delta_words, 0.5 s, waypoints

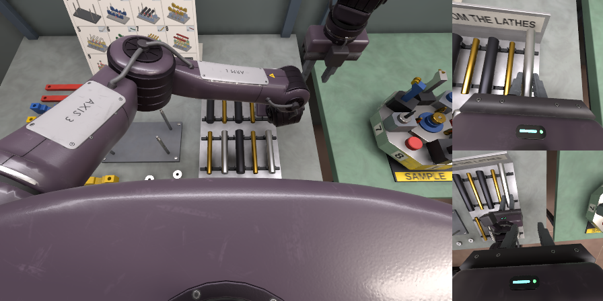R 219 413 363, -1 100 0, 100 1 -1, 42. L 142 602 406, 0 79 62, 100 0 1, 21. Base. Head 0 68. Camera 664, 0 93 37, 100 0 0

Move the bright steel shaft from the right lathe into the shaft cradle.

R right 0 tipaway 0 L right 1 down 31 near 1 tipaway 0 close 21 B500500500
